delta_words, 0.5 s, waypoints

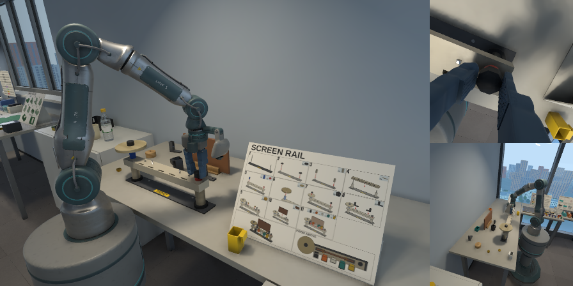R -79 444 920, 1 100 1, 83 0 -55, 33. Base. Camera 588, -2 34 94, 100 7 0

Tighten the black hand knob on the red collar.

R right 4 away 4 ccw 18 open 15 B500500500
